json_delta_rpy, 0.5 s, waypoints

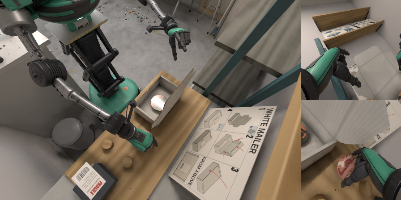R 678 -206 50, 0 0 -100, 94 34 0, 72, tips 15 -12 123, 15 105 124, 6 43 74, -10 40 66, -21 39 60. L 566 141 262, 75 -50 -44, -37 24 -90, 72, tips 15 12 123, 15 -105 124, 6 -44 74, -10 -40 66, -21 -39 60. Base. Camera 752 -286 715, -26 34 -90, 75 66 4

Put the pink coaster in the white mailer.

{"right": {"position": {"x": 0.0, "y": -0.2, "z": 0.0}, "rotation": {"roll": 0.0, "pitch": -0.1, "yaw": 0.0}, "grip": 0.50, "thumb": {"thumb_x": 0.0, "thumb_y": 8.8, "thumb_z": 1.9}, "index": {"index_x": 0.0, "index_y": -9.0, "index_z": 2.0}, "middle": {"middle_x": 0.0, "middle_y": 0.0, "middle_z": 0.1}, "ring": {"ring_x": 0.0, "ring_y": 0.1, "ring_z": 0.0}, "little": {"little_x": 0.1, "little_y": 0.0, "little_z": 0.0}}, "left": {"position": {"x": -0.2, "y": 0.1, "z": 0.2}, "rotation": {"roll": 0.0, "pitch": -0.1, "yaw": 0.0}, "thumb": {"thumb_x": -0.1, "thumb_y": -0.3, "thumb_z": 0.1}, "index": {"index_x": 0.4, "index_y": -0.2, "index_z": 0.5}, "middle": {"middle_x": 0.0, "middle_y": 0.0, "middle_z": -0.1}, "ring": {"ring_x": 0.0, "ring_y": 0.3, "ring_z": 0.5}, "little": {"little_x": 0.1, "little_y": -0.4, "little_z": 0.0}}, "base": {"forward": 0.1, "left": -0.1, "turn_left": 0.0}}
